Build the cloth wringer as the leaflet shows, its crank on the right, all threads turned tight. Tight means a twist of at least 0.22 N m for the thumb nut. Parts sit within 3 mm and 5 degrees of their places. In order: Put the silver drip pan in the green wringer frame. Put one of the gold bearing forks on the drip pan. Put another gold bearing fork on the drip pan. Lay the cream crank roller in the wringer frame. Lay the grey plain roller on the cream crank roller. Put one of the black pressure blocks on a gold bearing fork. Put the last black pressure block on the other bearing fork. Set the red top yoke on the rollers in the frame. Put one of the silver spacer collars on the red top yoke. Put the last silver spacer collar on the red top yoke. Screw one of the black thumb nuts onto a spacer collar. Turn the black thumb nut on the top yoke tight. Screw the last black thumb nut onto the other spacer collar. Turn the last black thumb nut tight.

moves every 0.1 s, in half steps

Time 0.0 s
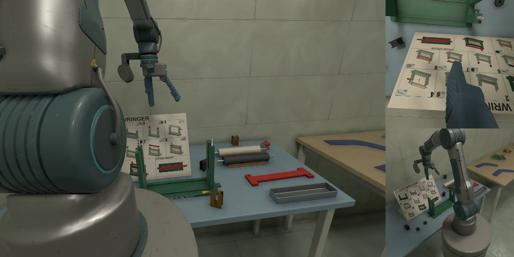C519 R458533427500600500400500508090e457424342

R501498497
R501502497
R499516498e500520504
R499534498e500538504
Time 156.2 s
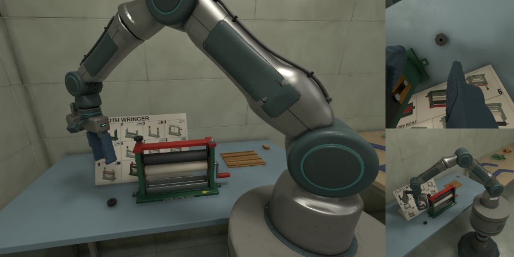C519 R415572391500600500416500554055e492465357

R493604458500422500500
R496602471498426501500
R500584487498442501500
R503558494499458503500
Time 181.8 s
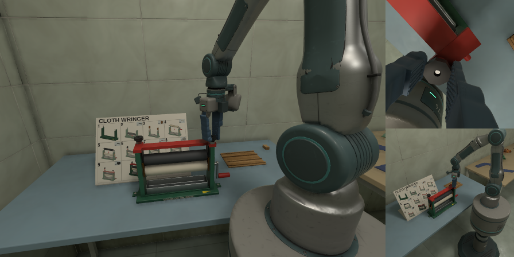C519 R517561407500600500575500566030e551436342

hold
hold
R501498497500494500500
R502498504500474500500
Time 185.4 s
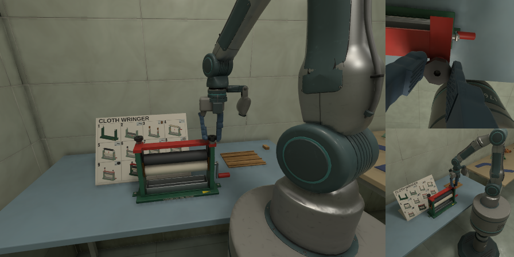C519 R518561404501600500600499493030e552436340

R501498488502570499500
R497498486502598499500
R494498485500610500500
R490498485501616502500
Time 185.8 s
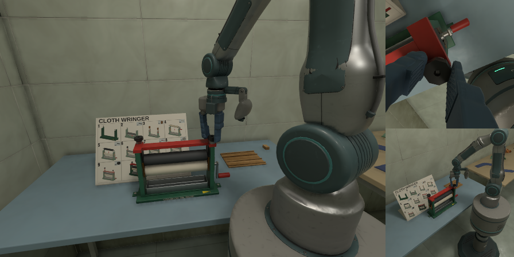C519 R517561402501600500577499436030e552436339

R487498489501616502500
R486498491500618500500
R484498495501618502500
R484498500501618502500
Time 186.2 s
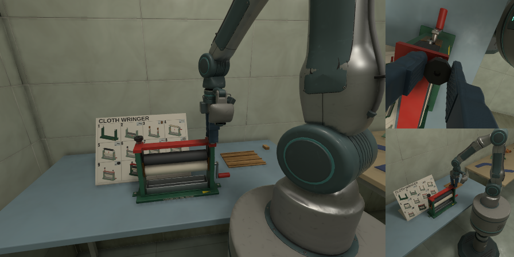C519 R514561400501600500503500400030e551436339

R485498501501616502500
R485498506501616502500
R487498509502616499500
R490498512502618499500
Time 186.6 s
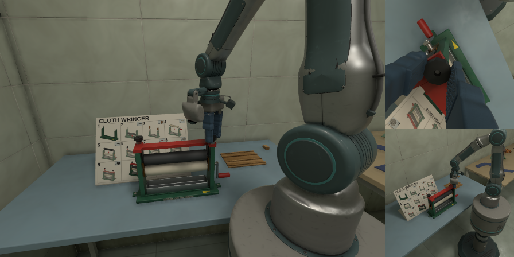C519 R511561401501600499428500430030e550436341

R493498513502618499500
R497498515503618501500
R500498516502616499500
R504498516502616499500
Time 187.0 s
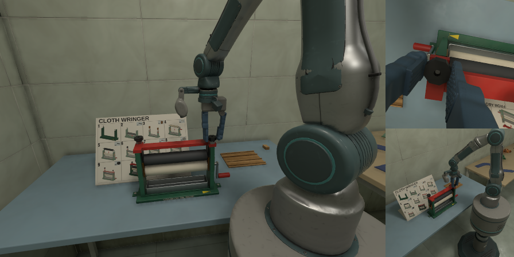C519 R510561404500600499400500496030e549436343

R506498515502616499500
R510498515504618498500
R513498511503618496500
R516498509501618497500
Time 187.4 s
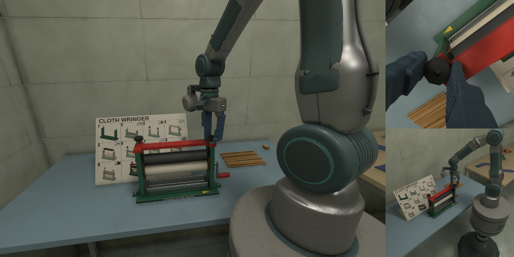C519 R511561407500600500430500572030e548437345

R517498507501616497500
R520498503501616497500
R520498499501616497500
R518498495501618497500
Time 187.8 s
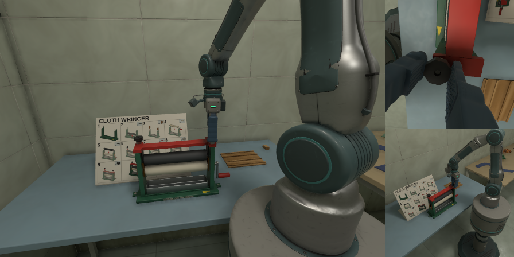C519 R514562408500600500517500599030e549436344

R517498493499614498500
R514498492499588498500
R510498493499558498500
R506498494499530498500
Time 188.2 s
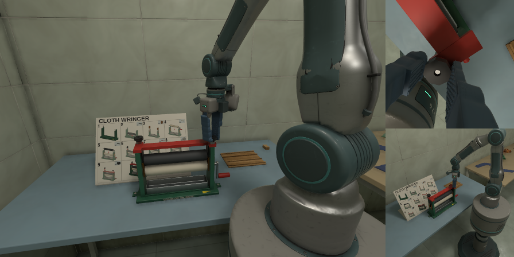C519 R516562407500600500569500572030e551436343

hold
R504498498
hold
R504498498500500500512
hold
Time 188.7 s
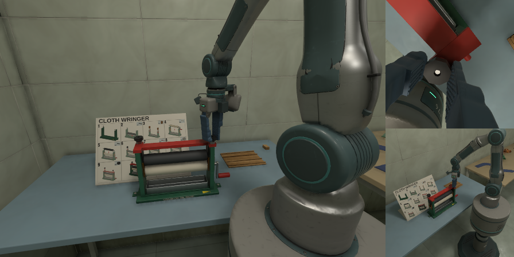C519 R517562407500600500576500565030e551436343

hold
hold
R502498499500494500500
R502498504500472500500
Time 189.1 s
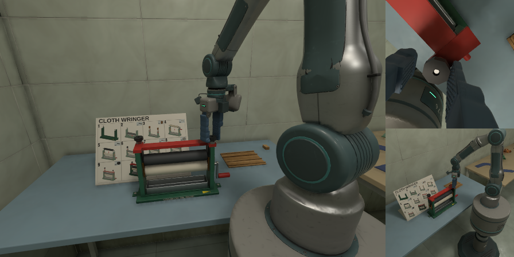C519 R517562407500600500575500566042e551436343

R500498509500446500500
R494498510500414500500
R486498508500390500500
R480498504500378500500
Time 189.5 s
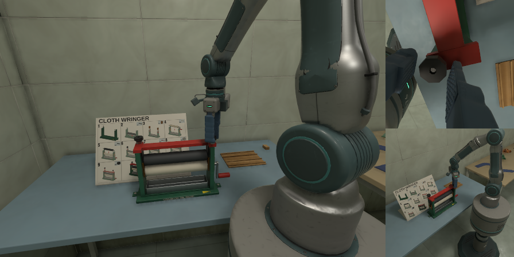C519 R516562409500600500529500596042e549437345

R479498500501376502500
R481498494501376502500
R483496489501376502500
R484498486500378500500
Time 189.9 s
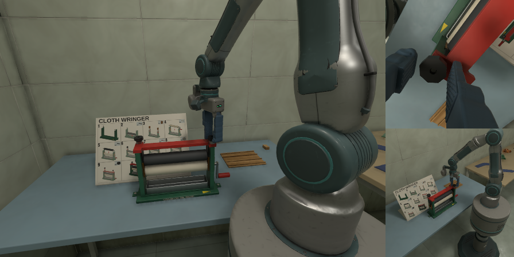C519 R512562409501600500453500588042e548437345

R488498482498378501500
R490498478498376501500
R497498477498376501500
R501498477500376500500
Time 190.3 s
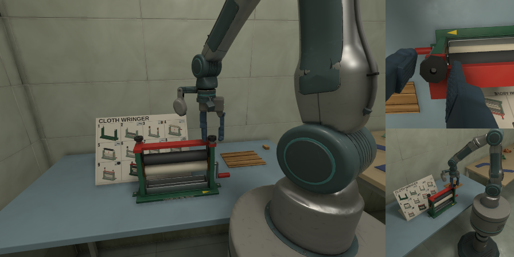C519 R509562405501600500400501510042e548437344

R504496478499378503500
R508496477499378503500
R515498481498376501500
R517498484500376500500
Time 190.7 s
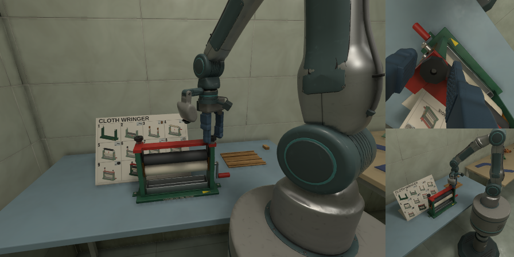C519 R510562401500600500429500429042e550436341

R518498488500382500500
R518498495500408500500
R513498502500438500482
R506498503500468500500
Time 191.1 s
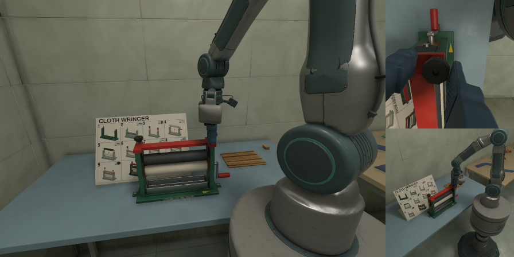C519 R513562400500600500488500401042e551436339

hold
hold
hold
hold
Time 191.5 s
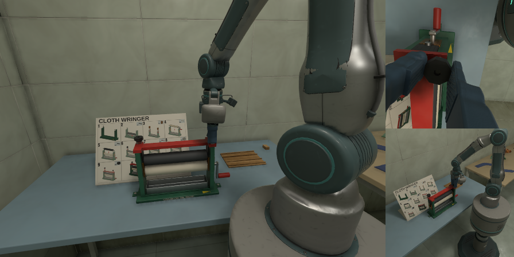C519 R513562400500600500493500400030e551436339

R502496499500506500492
R497498499500536500500
R492498502499572498500
R488498504499602498500
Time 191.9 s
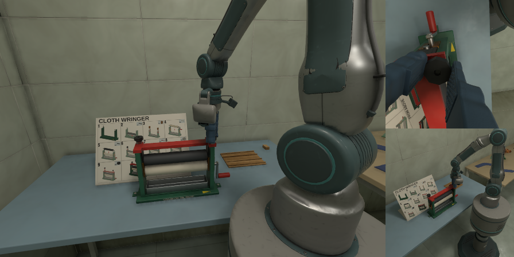C519 R512562400500600500469500405030e551436340

R489498508502616499500
R490498510502622499500
R493498513502622499500
R496498514502622499500
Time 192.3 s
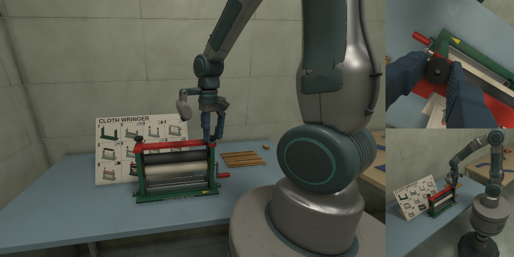C519 R510562403501600499408500460030e549436342

R500498516502622499500
R503498514502622499500
R506498515502622499500
R509498513504622498500
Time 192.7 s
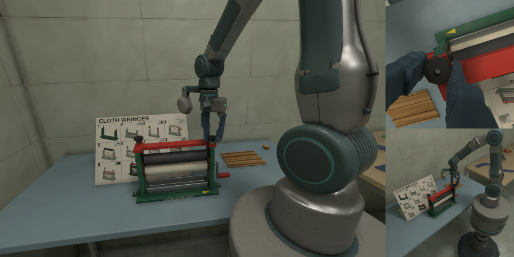C519 R511562406500600499416500554030e548437344

R513498511503622496500
R515498508501622497500
R516498505501620497500
R515498503501610497500
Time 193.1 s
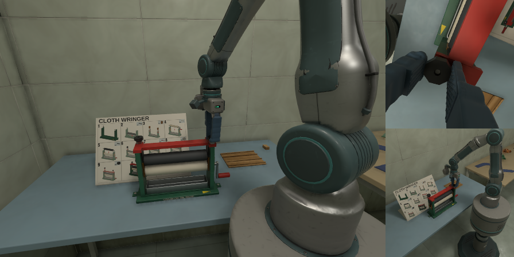C519 R513562408500600500486500599030e549437345

R513498500501598497500
R512498498501582497500
R510498497500570500500
R510498497500566500500
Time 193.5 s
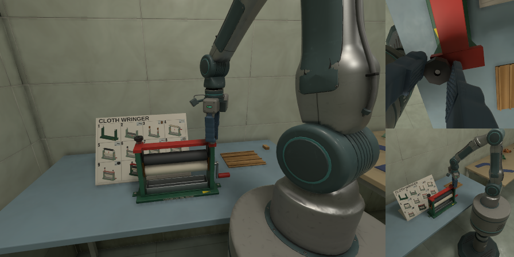C519 R515562408500600500535500594030e550437344

R509498495502562499500
R507498496502542499500
R504498495500520500500
hold
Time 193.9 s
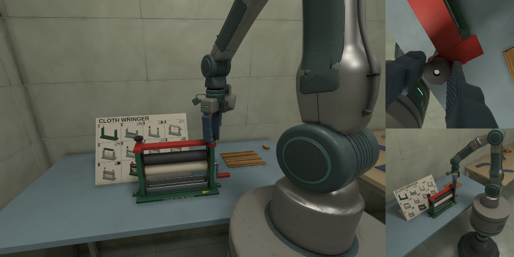C519 R516562407500600500560500580032e550436343

hold
R502498499500502500510
R502498499500502500507
hold
hold
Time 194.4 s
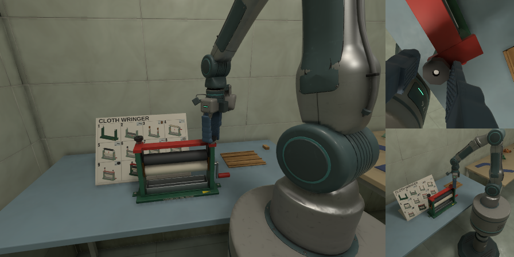C519 R516562407500600500560500580039e550436344

hold
hold
R504472498
R504444500500500500521
R504416500
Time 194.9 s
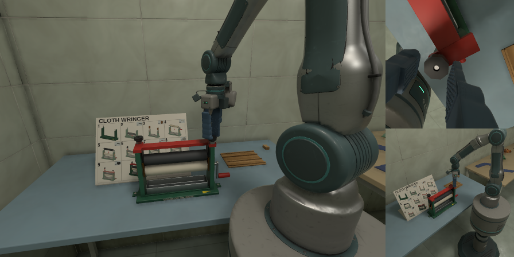C519 R517557408500600500560500580039e552436340

R502408499
R502418499
R501442497
R501470497
